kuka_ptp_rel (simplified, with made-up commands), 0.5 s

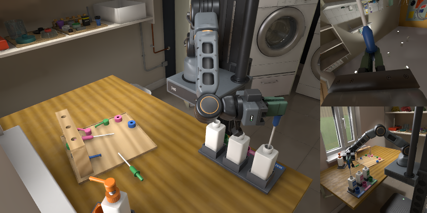R joints -45 47 82 88 94 50, 301 501 304, -75 66 2, -66 -75 -1, 10. Torso joints 535. Base. Camera 849 693 647, -51 -66 -55, -77 64 -5

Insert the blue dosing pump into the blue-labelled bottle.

PTP_REL {A1 -0.02, A2 9.61, A3 -2.08, A4 -0.44, A5 -0.30, A6 -7.56}
GRIP(7.1)
